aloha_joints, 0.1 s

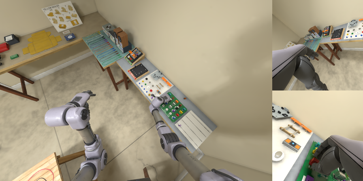R joints 15 -5 46 -63 -54 99, 525 -324 43, 10 -18 -98, 46 -87 20, 19, tips 14 30 124, 22 64 126, 5 64 125, -11 41 62, -27 39 56. L joints 8 -1 139 2 -106 -9, 427 265 373, 7 6 -100, -99 15 -5, 96, tips 15 12 123, 26 -105 124, 5 -106 125, -16 -106 122, -40 -102 103. Torso joints 738. Base. Head -6 64. Camera 221 -6 930, 43 -4 -90, -10 -100 0
[0.138, -0.016, 2.422, 0.030, -1.857, -0.161, 1.00, 0.015, 0.012, 0.123, 0.026, -0.105, 0.124, 0.005, -0.106, 0.125, -0.016, -0.106, 0.122, -0.040, -0.102, 0.103, 0.269, -0.085, 0.808, -1.098, -0.946, 1.720, 0.20, 0.014, 0.030, 0.124, 0.022, 0.064, 0.126, 0.005, 0.064, 0.125, -0.011, 0.041, 0.062, -0.027, 0.039, 0.056, 0.738, 0.000, 0.000, 0.000, -0.099, 1.122]

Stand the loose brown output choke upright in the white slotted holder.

[0.137, -0.017, 2.422, 0.030, -1.856, -0.161, 1.00, 0.015, 0.012, 0.123, 0.026, -0.105, 0.124, 0.005, -0.106, 0.125, -0.016, -0.106, 0.122, -0.040, -0.102, 0.103, 0.241, -0.092, 0.913, -1.053, -0.983, 1.625, 0.19, 0.015, 0.031, 0.125, 0.022, 0.064, 0.126, 0.005, 0.064, 0.125, -0.012, 0.040, 0.066, -0.027, 0.038, 0.059, 0.738, 0.000, 0.000, 0.000, -0.099, 1.122]
